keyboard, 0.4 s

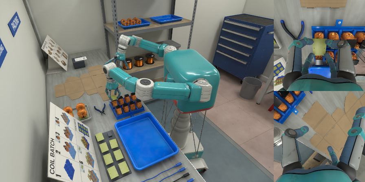R -168 597 1140, -34 93 -15, -41 0 91, 75, tips 0 -44 123, 96 0 108, 0 44 123, -96 0 108. L -179 705 929, 0 100 0, 34 0 94, 48, tips 0 29 123, 30 0 123, 0 -32 123, -31 0 124. Base. Camera 1604, -1 58 81, 100 2 0

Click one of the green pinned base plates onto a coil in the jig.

L> a1 f6 x15
